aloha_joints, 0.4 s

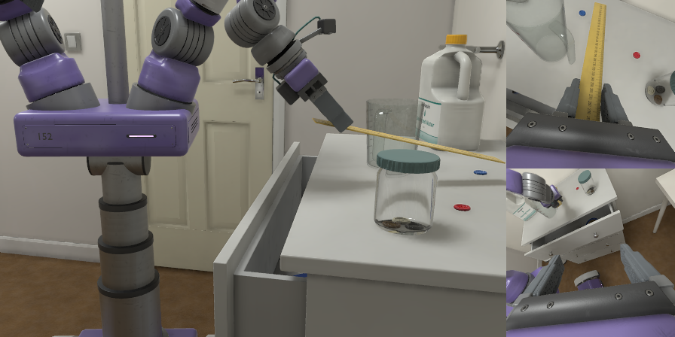R joints -9 20 -3 100 37 60 101, 456 -17 292, 4 77 -63, 92 -28 -28, 94. L joints 37 23 19 118 91 -64 134, 368 480 115, -4 68 -73, 100 2 -3, 36. Torso joints 325. Camera 1184 319 246, -97 2 -26, 2 100 0
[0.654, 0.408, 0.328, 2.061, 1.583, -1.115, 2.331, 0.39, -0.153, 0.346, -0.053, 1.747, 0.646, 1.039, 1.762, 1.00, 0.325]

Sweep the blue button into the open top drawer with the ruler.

[0.786, 0.368, 0.360, 1.626, 2.103, -1.149, 1.884, 0.00, -0.153, 0.345, -0.053, 1.747, 0.646, 1.040, 1.762, 1.00, 0.325]
